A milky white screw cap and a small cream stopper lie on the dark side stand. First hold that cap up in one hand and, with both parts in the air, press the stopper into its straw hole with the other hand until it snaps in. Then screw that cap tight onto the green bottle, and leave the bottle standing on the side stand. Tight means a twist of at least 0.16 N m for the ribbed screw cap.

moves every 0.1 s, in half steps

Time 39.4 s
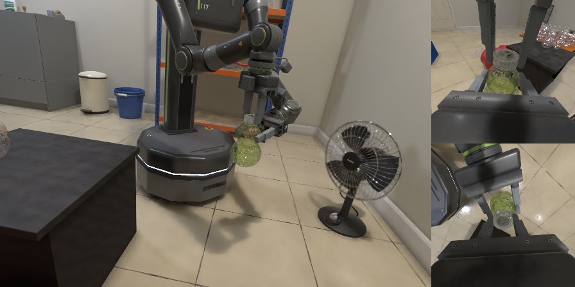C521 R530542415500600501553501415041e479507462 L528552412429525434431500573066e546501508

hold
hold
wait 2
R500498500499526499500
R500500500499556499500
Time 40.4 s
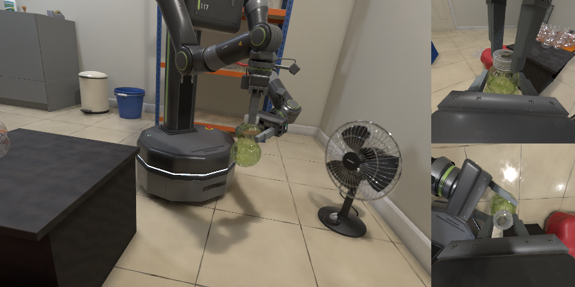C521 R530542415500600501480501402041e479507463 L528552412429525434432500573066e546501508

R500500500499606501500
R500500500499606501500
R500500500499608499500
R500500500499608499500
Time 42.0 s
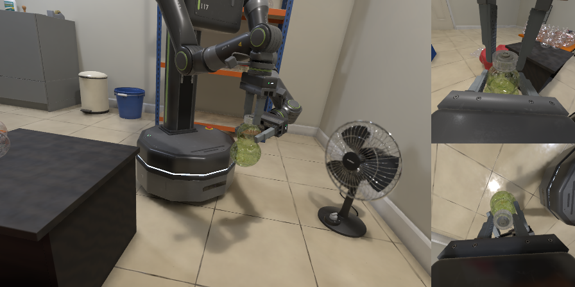C521 R530542415500600500458500591041e479507463 L527552412428525435433499574066e547500507

L501496501497496500532
hold
hold
L499496501499498499500
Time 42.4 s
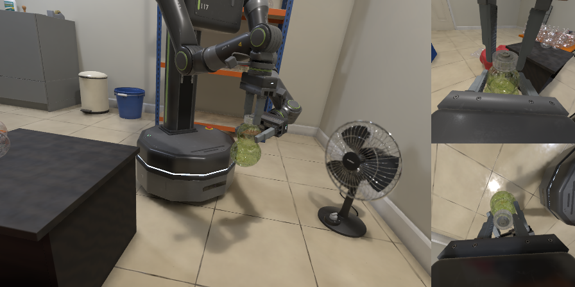C521 R530542415500600500458500591041e479507463 L527552412429524434432499574067e547500508

hold
hold
hold
hold
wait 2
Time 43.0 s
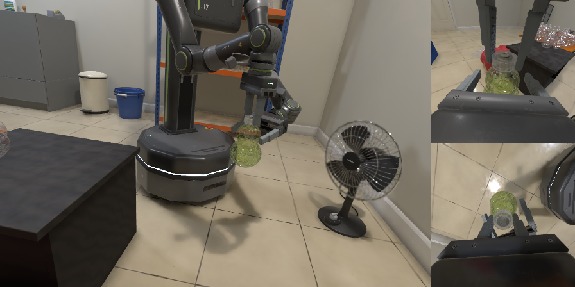C521 R530543414500600500459500591041e479507463 L527552412429524434432500573098e546501508

R473498479
R444498455
R414498446
R391498450
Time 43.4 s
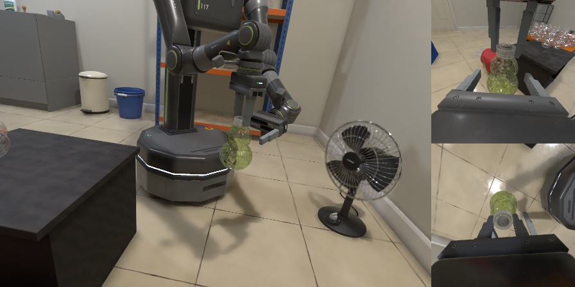C521 R519543406500600500459500591041e470508456 L527552412429524434432500573098e546501508

R376498464
R371496475
R370496480
R372498481
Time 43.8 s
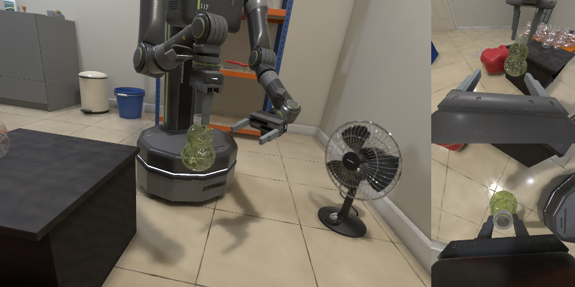C521 R492542399500600500459500591041e444511450 L527552412429524434432500573098e546501508

R372498481
R372496481
R370496480
R373496479
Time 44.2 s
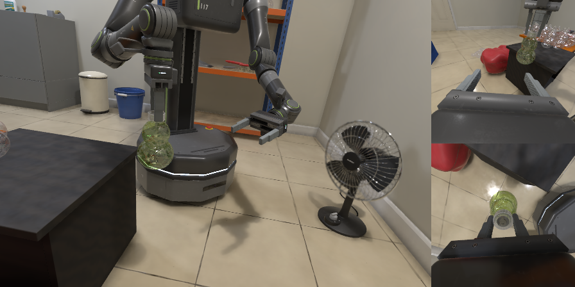C521 R463542395500600500459500591041e414504446 L527552412429524434432500573098e546501508

R372496481
R374498481
R387498482
R407502486
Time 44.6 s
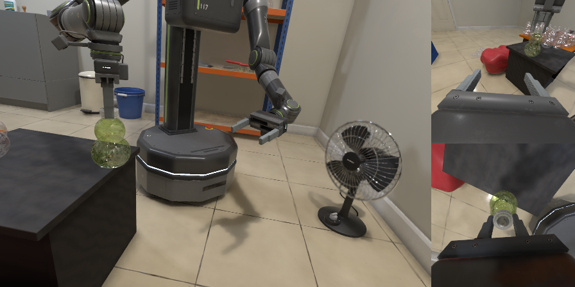C521 R436542390500600500459500591041e388487446 L527552412429524434432500573098e546501508

R442516493
R473526497
R492518500
hold
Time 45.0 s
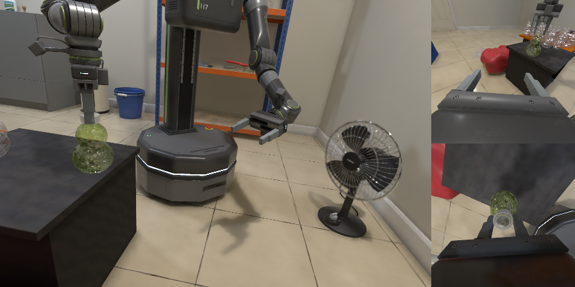C521 R428546389500600500459500591041e384484447 L527552412429524434432500573098e546501508

hold
R499500501500500500525
hold
hold
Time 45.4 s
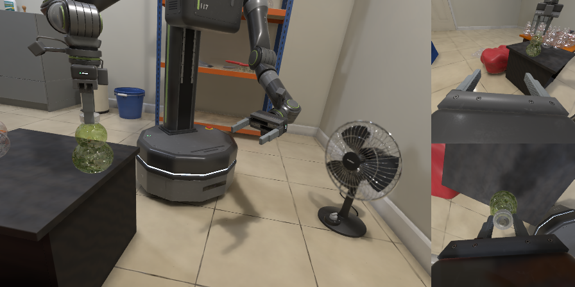C521 R428546389501600500459500591041e384484447 L527552412429524434432500573098e546501508

hold
hold
hold
R501482501
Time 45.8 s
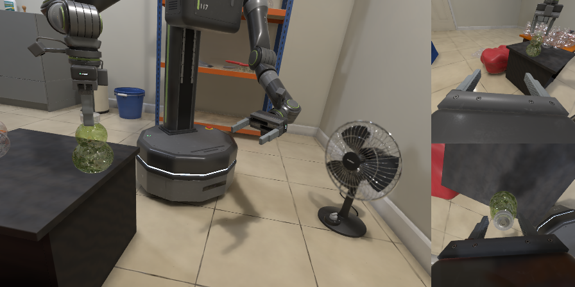C521 R428546389500600500459500591066e384484447 L527552412429524434432500573098e546501508

R501458501
R501442501
R500436503
R499440501
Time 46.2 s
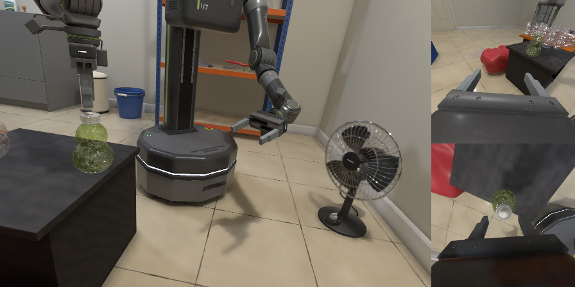C521 R428534389500600500459500591066e380476444 L527552412429524434432500573098e546501508

R499452501
R501470501
R501486501
hold
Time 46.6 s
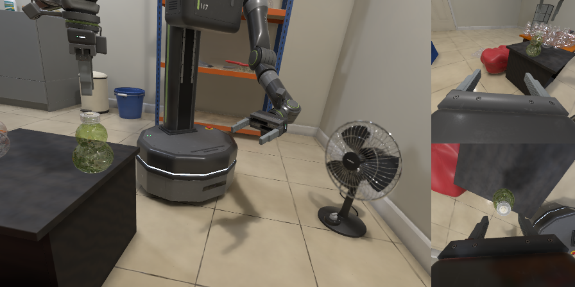C521 R428529389500600500459500591066e378470442 L527552412429524434432500573098e546501508

hold
hold
R500498503
hold
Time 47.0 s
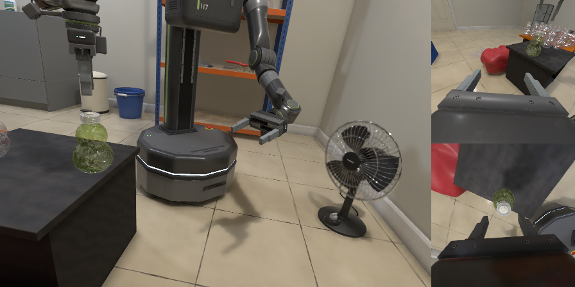C521 R428529389500600500459500591066e378470442 L527552412429524434432500573098e546501508

hold
hold
hold
hold
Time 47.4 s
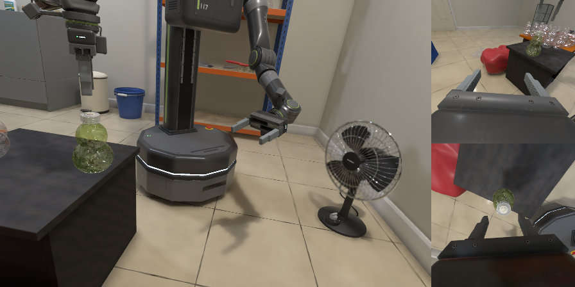C521 R428529389500600500459500591066e378470442 L527552412429524434432500573098e546501508

done
